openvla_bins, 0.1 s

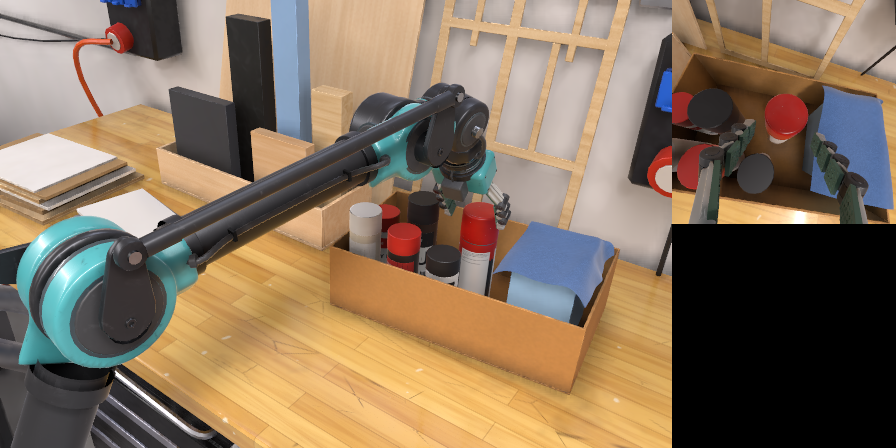R 230 -19 1035, 31 48 82, 84 26 -47, 77. Camera 714, 0 -87 -50

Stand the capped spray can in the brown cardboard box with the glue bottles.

126 121 119 128 128 128 170
